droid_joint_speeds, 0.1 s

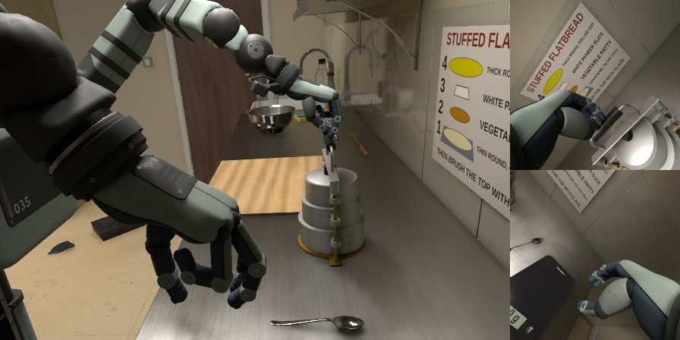R joints 170 40 23 120 45 -11 -24, 472 -268 234, 0 0 -100, 100 0 0, 34, tips 12 16 105, 20 62 105, 6 63 105, -8 34 55. L joints 144 25 40 98 42 1 -20, 608 177 234, 20 -1 -98, -98 0 -20, 0, tips 13 -44 98, 20 -44 103, 4 -36 97, -8 -34 52. Torso joints 760. Base. Camera 549 -501 418, -12 93 -35, 99 9 -9

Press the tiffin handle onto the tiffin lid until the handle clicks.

[-0.03, -0.02, 0.01, -0.03, -0.01, 0.00, 0.00, 0.59, 0.000, 0.000, 0.000, 0.000, 0.000, 0.000, 0.000, 0.000, 0.000, 0.000, 0.000, 0.000, -0.06, 0.01, -0.03, 0.02, -0.04, 0.07, 0.00, 1.00, -0.047, 0.332, 0.194, 0.035, -0.205, 0.099, 0.018, -0.162, 0.088, 0.000, 0.010, 0.052, -0.001, 0.000, 0.000, 0.00]
